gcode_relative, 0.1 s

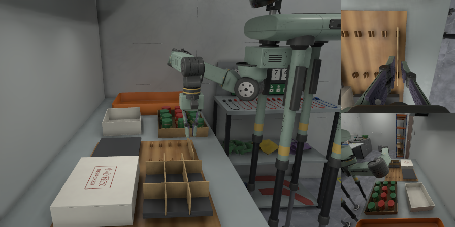R 510 200 97, 0 0 -100, -100 -1 0, 13. Base. Camera 620 1064 440, -4 -95 -30, -100 4 -1

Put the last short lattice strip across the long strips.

G91 G1 X0.2 Y2.2 Z-9.1
